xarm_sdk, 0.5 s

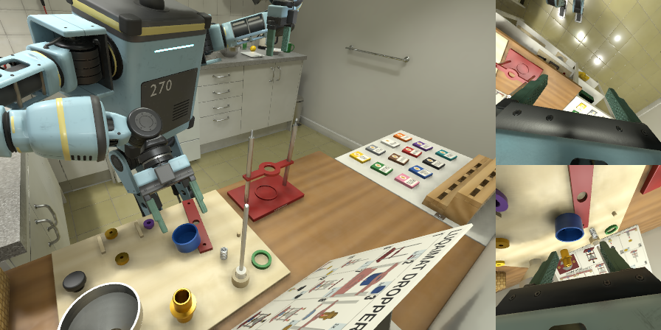R 449 -361 91, 66 -23 -71, 48 86 18, 78. L 389 190 349, 0 0 -100, 0 100 0, 110. Base. Camera 730 -638 488, -37 74 -56, 87 49 6
right.set_servo_cartesian([448.6, -360.6, 90.7, 166.0, 42.6, 141.0])
right.set_gripper_position(602)
left.set_servo_cartesian([389.1, 190.0, 349.5, -179.9, 0.1, -179.9])
left.set_gripper_position(850)
base.move(0.0, 0.0, 0.0)

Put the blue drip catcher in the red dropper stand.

right.set_servo_cartesian([449.3, -363.9, 72.3, 166.1, 42.7, 141.1])
left.set_servo_cartesian([389.3, 190.2, 349.4, -180.0, 0.1, -179.9])
base.move(0.0, 0.1, 0.0)
